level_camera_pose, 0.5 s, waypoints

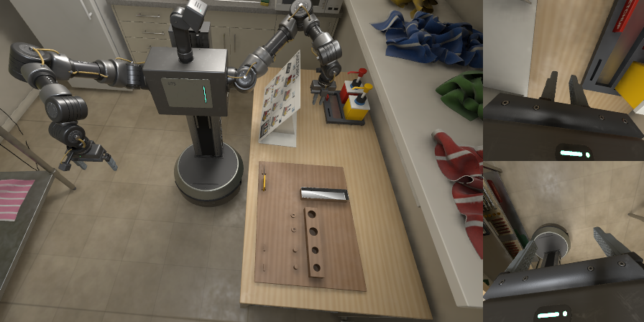R -539 794 483, 0 100 0, -100 0 3, 110. L 412 850 924, 1 100 1, 100 -1 -7, 24. Base. Camera 949, 2 84 55, 100 -2 0
R365699371500600500400500503110 L603712481501600501600499493024 B500500500

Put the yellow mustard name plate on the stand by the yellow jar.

L594712467500600500600500493024
